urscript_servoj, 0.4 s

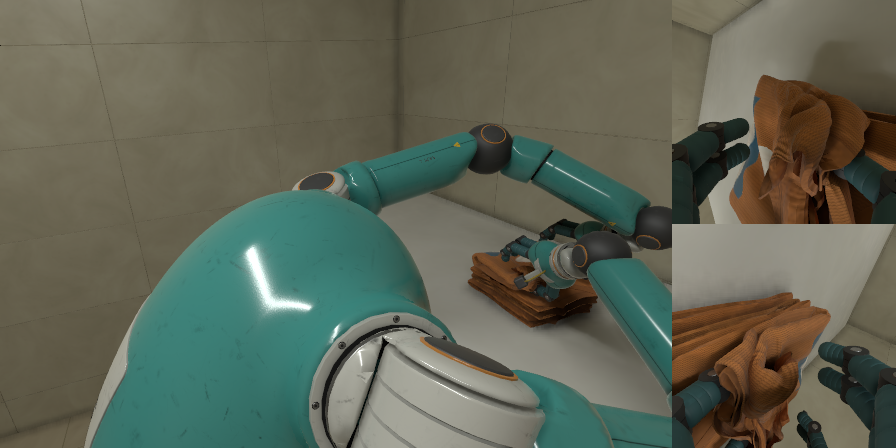R joints 90 26 -50 98 69 -52 -28, 485 216 106, 11 84 -53, -35 53 77, 61, tips 0 -42 145, 12 36 147, -12 36 147. L joints 131 36 -118 67 -93 107 -23, 608 265 107, -2 83 -55, 30 -52 -80, 58, tips 0 39 146, 12 -36 146, -12 -36 147. Torso joints 374. Base. Camera -11 -421 490, 17 92 -34, 98 -20 -5
servoj([1.5647, 0.4493, -0.8771, 1.7028, 1.2059, -0.9078, -0.4869]) # right
rq_move(132) # right
set_thumb([0.000, -0.042, 0.145]) # right
set_index([0.012, 0.036, 0.147]) # right
set_middle([-0.012, 0.036, 0.147]) # right
servoj([2.2885, 0.6212, -2.0638, 1.1710, -1.6205, 1.8753, -0.3951]) # left
rq_move(138) # left
set_thumb([0.000, 0.039, 0.146]) # left
set_index([0.012, -0.036, 0.146]) # left
set_middle([-0.012, -0.036, 0.147]) # left
set_torso([0.374])
set_base([0.000, 0.000, 0.0000])

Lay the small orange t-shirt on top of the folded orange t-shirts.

servoj([1.5703, 0.4437, -0.8770, 1.7050, 1.1994, -0.9133, -0.4741]) # right
rq_move(133) # right
set_thumb([0.000, -0.041, 0.146]) # right
set_index([0.012, 0.037, 0.146]) # right
servoj([2.2919, 0.6259, -2.0635, 1.1795, -1.6196, 1.8769, -0.3930]) # left
rq_move(136) # left
set_thumb([0.000, 0.040, 0.146]) # left
set_base([0.000, 0.000, 0.0001])
